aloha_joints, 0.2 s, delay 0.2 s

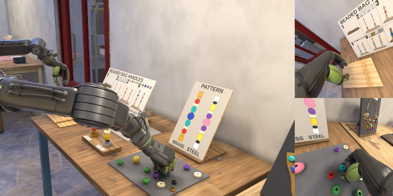R joints 91 66 -120 102 38 -58 125, 520 -408 28, 25 17 -95, 54 -84 -1, 8, tips 15 30 124, 16 62 125, 6 44 71, -10 40 62, -21 39 57. L joints 101 67 -96 108 66 -70 55, 522 330 208, 1 0 -100, -99 -17 -1, 25, tips 15 -27 125, 23 -67 125, 6 -66 126, -10 -40 66, -21 -39 60. Torso joints 380. Base. Camera -145 -1018 547, 66 70 -27, 73 -69 2
[1.770, 1.174, -1.671, 1.888, 1.146, -1.220, 0.967, 0.26, 0.015, -0.027, 0.125, 0.023, -0.067, 0.125, 0.006, -0.066, 0.126, -0.010, -0.040, 0.066, -0.021, -0.039, 0.060, 1.593, 1.149, -2.094, 1.780, 0.657, -1.012, 2.180, 0.08, 0.015, 0.030, 0.124, 0.016, 0.062, 0.125, 0.006, 0.044, 0.071, -0.010, 0.040, 0.062, -0.021, 0.039, 0.057, 0.380, 0.000, 0.000, 0.000]

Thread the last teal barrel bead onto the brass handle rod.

[1.770, 1.174, -1.671, 1.888, 1.145, -1.220, 0.967, 0.26, 0.015, -0.027, 0.125, 0.023, -0.067, 0.125, 0.006, -0.067, 0.125, -0.010, -0.040, 0.066, -0.021, -0.039, 0.059, 1.593, 1.149, -2.094, 1.780, 0.657, -1.012, 2.181, 0.00, 0.016, 0.041, 0.121, 0.017, 0.052, 0.122, 0.006, 0.044, 0.067, -0.009, 0.040, 0.059, -0.021, 0.040, 0.054, 0.380, 0.000, 0.000, 0.000]
